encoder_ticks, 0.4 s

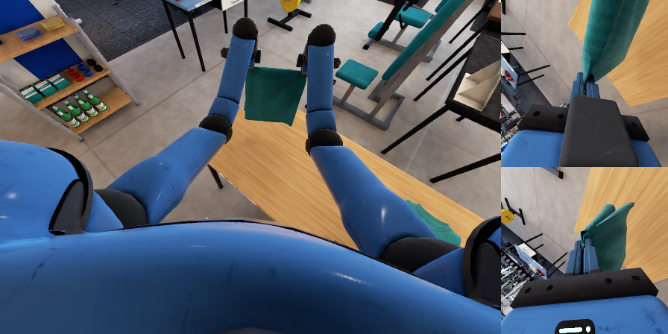R joints -9 55 66 -5 -89 -82, 803 -113 467, 53 -1 -85, -85 0 -53, 7. L joints -9 56 64 -5 -88 -82, 805 120 465, 53 0 -85, -85 0 -53, 7. Torso joints 840. Base. Camera 94 16 944, 43 6 -90, 15 -99 0
1943,2673,2798,1991,1037,1115,7,1940,2680,2781,1990,1041,1116,7,840,0,0,2048

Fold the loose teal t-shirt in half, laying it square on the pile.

1944,2674,2798,1994,1035,1115,7,1940,2679,2785,1989,1039,1115,6,840,-18,-61,1992
